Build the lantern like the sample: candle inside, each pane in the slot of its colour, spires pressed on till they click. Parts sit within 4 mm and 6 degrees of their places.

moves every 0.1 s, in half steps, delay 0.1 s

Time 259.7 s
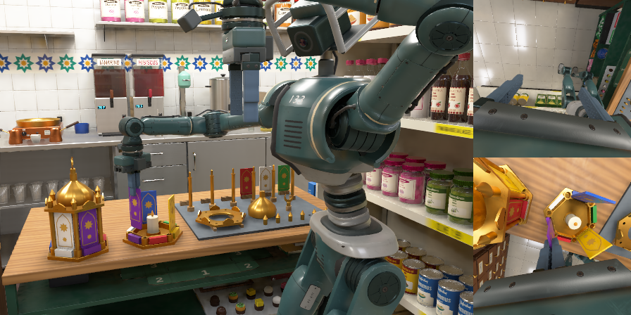C510 R422592580500600500565500576003e486541620 L503514416499600499485501599110e573479396

hold
hold
hold
R500506500501500498500
R500514500
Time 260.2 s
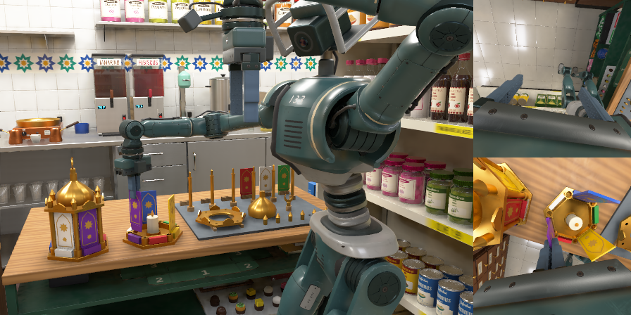C510 R422594580499600500565500576003e487541620 L503514416499600499485501599110e573479396

R500516500
R500514500
R502514501
R502516501
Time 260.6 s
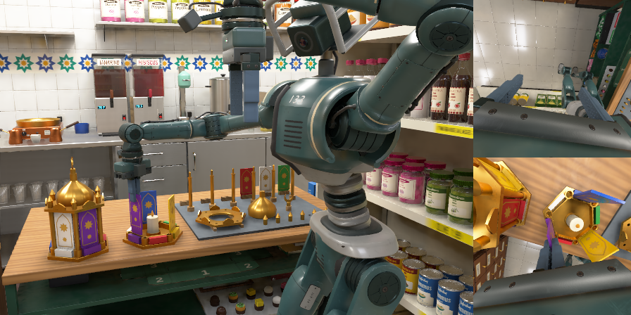C510 R422597580500600500565500576003e486543619 L503514416499600499485501599110e573479396

R500516500
R500516500
R500516500
R500514500
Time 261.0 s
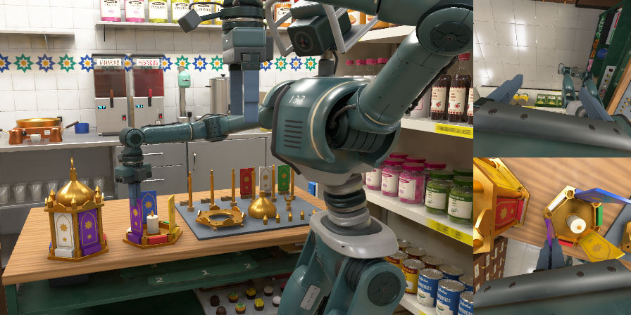C510 R422600580500600500565500576003e487544619 L503514416499600499485501599110e573479396

R500508500
hold
hold
R500500500500500500517
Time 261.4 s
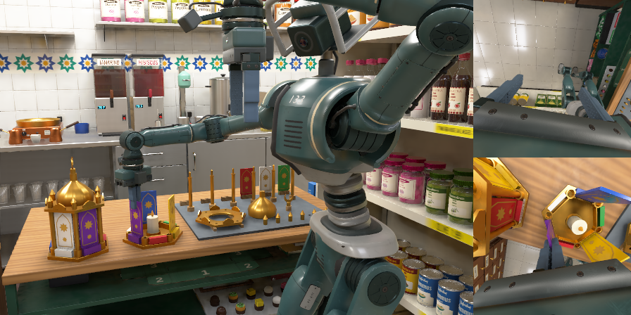C510 R422602580500600500565500576003e487545619 L503514416499600499485501599110e573479396

hold
hold
hold
hold
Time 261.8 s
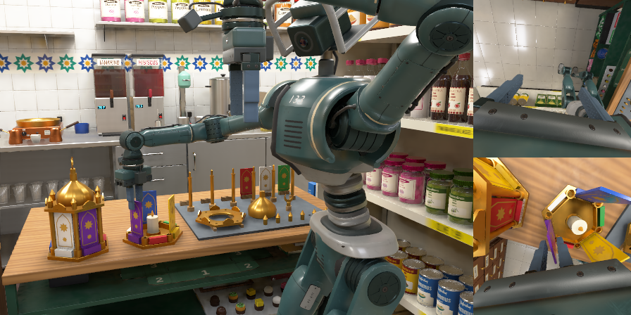C510 R422602580500600500565500576020e487545619 L503514416499600499485501599110e573479396

hold
hold
hold
hold
R500472500
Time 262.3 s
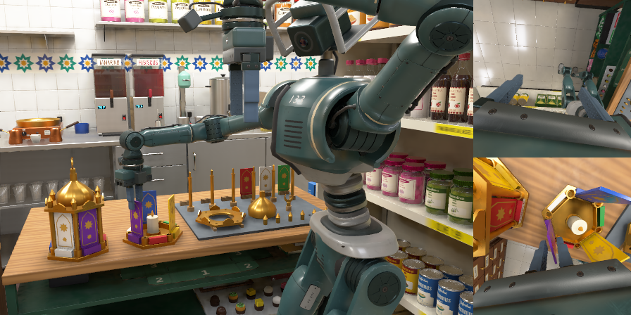C510 R422602580500600500565500576020e487545619 L503514416499600499485501599110e573479396

R502444501
R506434507
R513440516500498500506
R525456534500496500500
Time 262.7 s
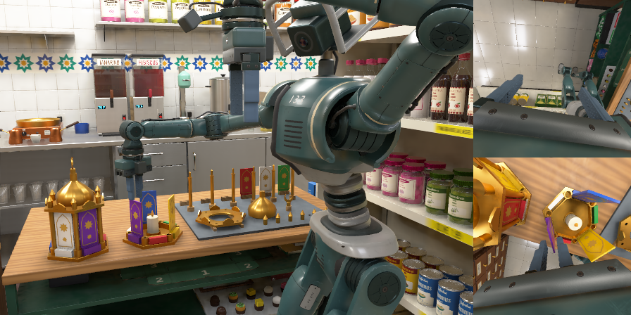C510 R423592580500600500565500576020e487541620 L503514416499600499485501599110e573479396

R540472551500494500500
R553484567501490498500
R561488578501486498500
R566492583498482499500
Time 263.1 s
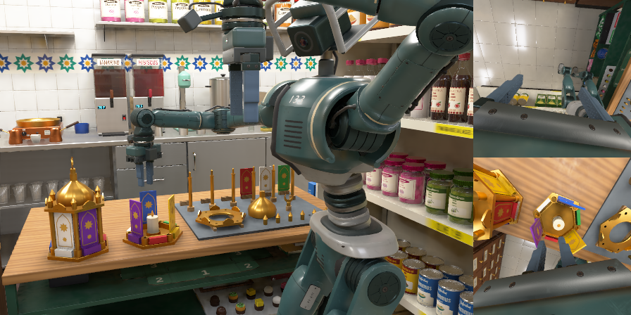C510 R431585591500600501561500579026e495538630 L503514416499600499485501599110e573479396

R566496583498480499500
R566498583501480498500
R566498583501478498500
R566498583500476500500
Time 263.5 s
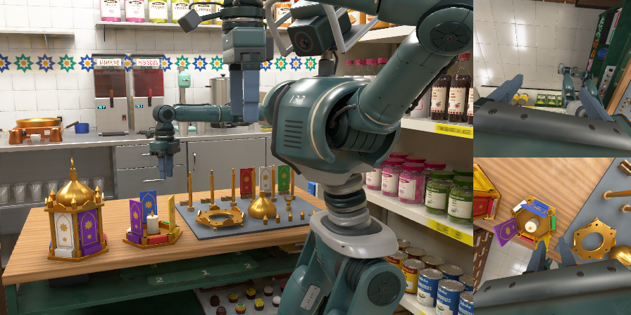C510 R448584612500600500547500588026e519530645 L503514416499600499485500599110e573479396

R566498583500476500500
R566498583500476500500
R566498583500474500500e579464512
R566498583501474498500e576466505
